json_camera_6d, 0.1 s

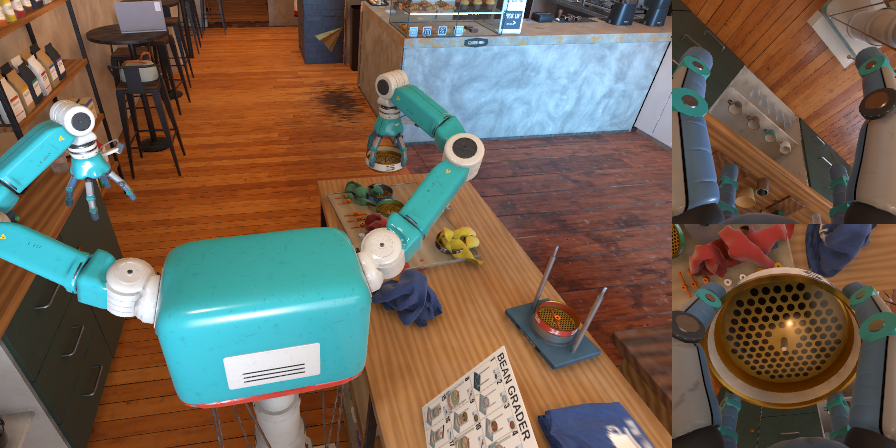R 150 -204 1325, -1 81 59, -70 42 -58, 113, tips 0 -63 125, 63 0 125, 0 63 125, -63 0 124. L -585 -62 1106, -2 81 59, 98 -11 18, 126, tips 0 73 123, 73 0 123, 0 -73 123, -73 0 123. Base. Camera 1073, 2 -81 -59
{"right": {"position": [0.150, -0.204, 1.325], "rotation": [0.718, 0.413, -0.561, -0.697, 0.417, -0.584], "gripper": 0.113, "thumb": [0.000, -0.063, 0.125], "index": [0.063, 0.000, 0.125], "middle": [0.000, 0.063, 0.125], "ring": [-0.063, 0.000, 0.124]}, "left": {"position": [-0.585, -0.062, 1.106], "rotation": [-0.211, -0.578, 0.788, 0.977, -0.112, 0.179], "gripper": 0.126, "thumb": [0.000, 0.073, 0.123], "index": [0.073, 0.000, 0.123], "middle": [0.000, -0.073, 0.123], "ring": [-0.073, 0.000, 0.123]}, "base": [0.000, 0.000, 0.000]}

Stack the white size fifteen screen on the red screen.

{"right": {"position": [0.186, -0.182, 1.324], "rotation": [0.730, 0.405, -0.551, -0.684, 0.424, -0.594], "gripper": 0.098, "thumb": [0.000, -0.024, 0.122], "index": [0.005, -0.004, 0.115], "middle": [0.000, 0.005, 0.115], "ring": [-0.005, -0.003, 0.114]}, "left": {"position": [-0.584, -0.062, 1.106], "rotation": [-0.211, -0.578, 0.788, 0.977, -0.112, 0.180], "gripper": 0.126, "thumb": [0.000, 0.073, 0.123], "index": [0.073, 0.000, 0.123], "middle": [0.000, -0.073, 0.123], "ring": [-0.073, 0.000, 0.123]}, "base": [0.000, 0.000, 0.000]}
